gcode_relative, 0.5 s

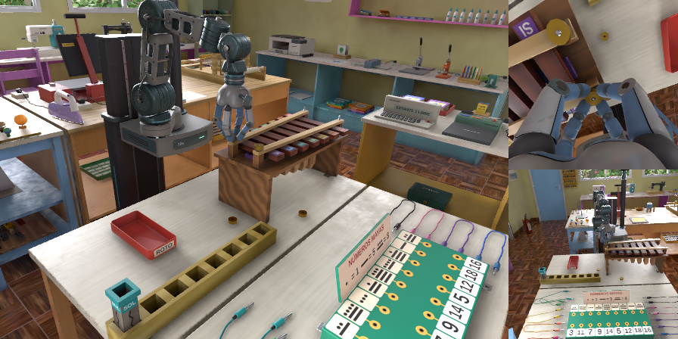R 501 -71 256, 0 0 -100, -94 -35 0, 21, tips 0 -20 157, 20 0 157, 0 20 157, -20 0 157. Base. Camera 1201 -846 642, -56 71 -44, 77 63 5

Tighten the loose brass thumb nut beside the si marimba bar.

G91 G1 X0.3 Y0.1 Z1.4 A0.0 B0.0 C13.6 S26.0
M100 (thumb) 0.0 -18.8 7.9
M100 (index) 24.8 0.0 11.7
M100 (middle) 0.0 23.6 11.4
M100 (ring) -23.5 0.0 11.3
